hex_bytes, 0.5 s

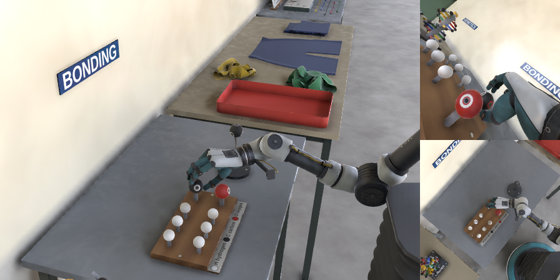R -15 745 1107, -69 72 -11, -64 -67 -39, 51, tips 15 13 124, 24 79 126, 6 79 125, -10 40 66, -21 39 60. Base. Camera 823, 1 48 88, 100 -2 0

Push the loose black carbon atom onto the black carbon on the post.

8007FE846800800800A6980284480180078E8017FF7A2800800800800800800800800800800
